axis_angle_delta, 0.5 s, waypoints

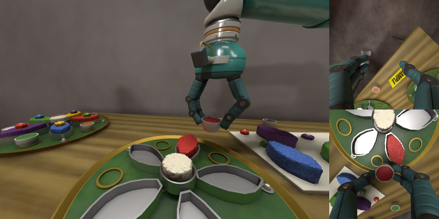R 382 -187 92, 1 -1 -100, 85 52 0, 34, tips 0 -26 145, 12 25 147, -12 25 147. L 304 442 154, 0 1 -100, 99 17 0, 70, tips 0 44 145, 12 -43 146, -12 -43 147. Base. Camera 187 -25 169, 94 -26 -23, -26 -96 0

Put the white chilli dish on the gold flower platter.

right position: -1.3 17.6 -0.8; rotation: 0.01 0.01 1.00 32.6; gripper: 1.9; thumb: 0.0 0.8 -0.2; index: 0.0 -0.5 -0.2; middle: 0.0 -0.6 -0.1
left position: 0.0 0.0 0.0; rotation: -0.97 -0.23 0.06 0.1; gripper: 7.0; thumb: 0.0 0.0 0.0; middle: 0.0 -0.1 0.0
base: 0.0 0.0 0.0
